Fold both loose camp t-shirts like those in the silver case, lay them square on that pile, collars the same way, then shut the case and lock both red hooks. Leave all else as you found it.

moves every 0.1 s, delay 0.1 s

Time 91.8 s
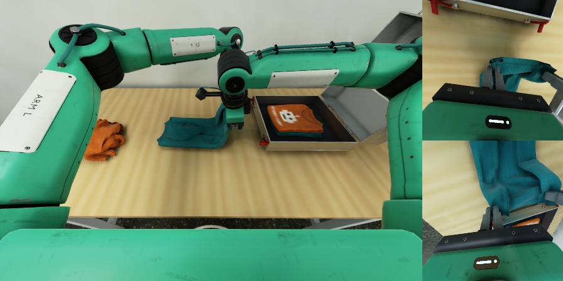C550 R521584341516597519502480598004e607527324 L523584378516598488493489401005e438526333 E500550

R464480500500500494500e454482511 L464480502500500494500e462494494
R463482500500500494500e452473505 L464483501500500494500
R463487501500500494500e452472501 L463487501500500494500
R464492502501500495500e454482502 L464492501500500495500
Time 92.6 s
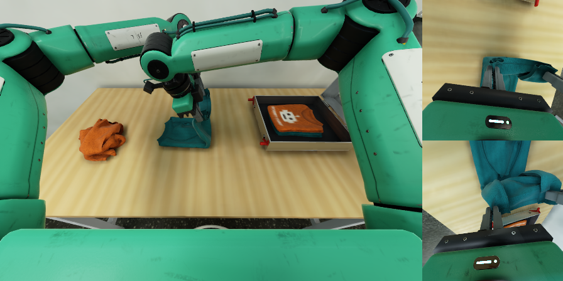C550 R491578342532593519499481598004e568513329 L493578380533594488492491401005e405526326 E500550

R466519501500500495500e452505498 L466520500499500495500
R468521502501499495500 L469521501500500495500
R473523502501499495500 L472523501500500495500
R476524501500500496500 L475524501500500496500
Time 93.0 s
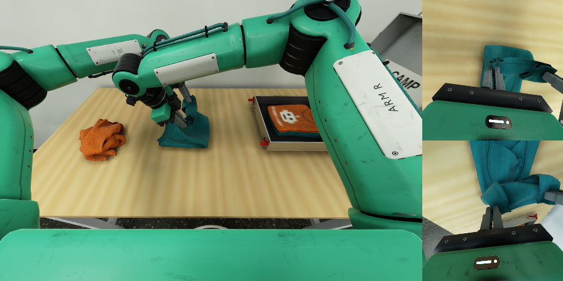C550 R476586343540590519497480598004e548514328 L479586381540591488491491401005e392533322 E500550

R479526501500500497500 L479526501500500497500
R482528500501500497500 L482528500500500497500
R486527500501500497500 L485526500500500497500
R489523500e479515497 L488523499501500498500
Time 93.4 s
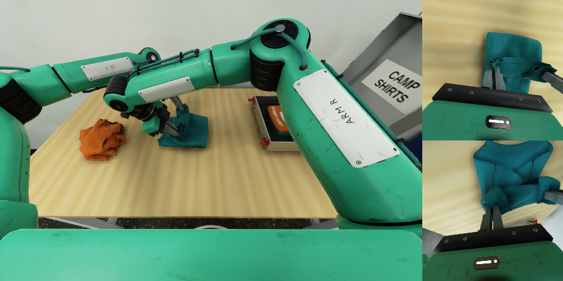C550 R468598344545587519496480598004e534523327 L469598381545589487490491401005e384541319 E500550

R493518500500500499500e486512498 L493518500501500499500
R496512499 L496513499500500499500
R499506499 L498506499
R500502500
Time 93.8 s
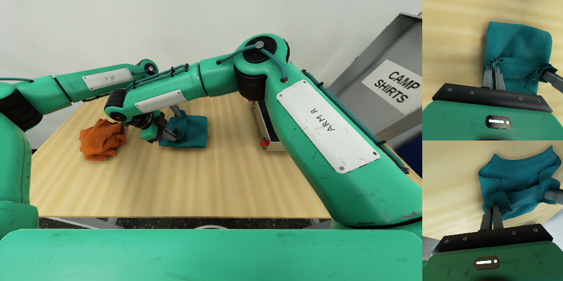C550 R464606344546587519496481598004e528528326 L466606381547588488490491401005e381547317 E500550

L501499499
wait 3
L502499499
R502498499 L503499499
hold
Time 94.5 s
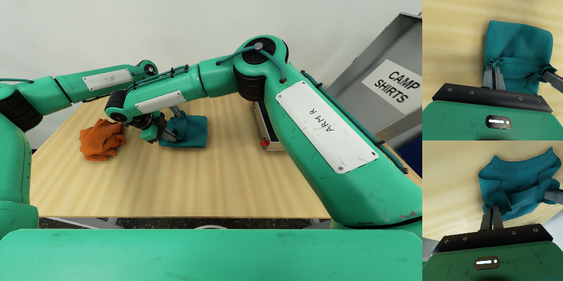C550 R464606344546587519496481598004e528529326 L466606381547587488490491401005e381547317 E500550

hold
hold
hold
R506492498 L505491499
R511483498500499500500 L511482499
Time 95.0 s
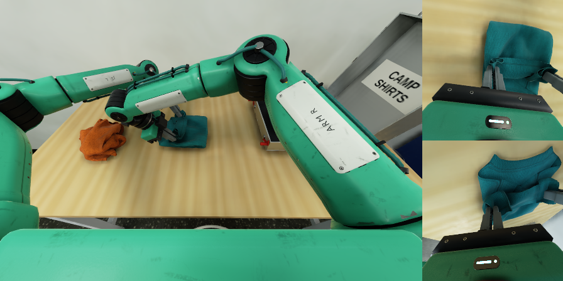C550 R465606344546587519496481598004e528529327 L467606381547588488490491401005e381547317 E500550

R518475497 L518473498
R523471496 L522469496e513483507
R526470496e525478500 L526470496
R528472496 L528472497
